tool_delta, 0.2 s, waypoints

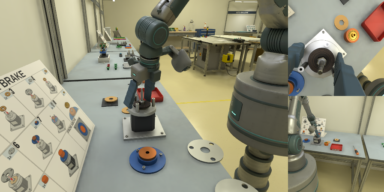R 8 263 613, -6 96 28, 78 -13 61, 74. Base. Camera 376, 0 38 92, 100 0 0

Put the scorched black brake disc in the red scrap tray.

R499500502500500500500 B500500500
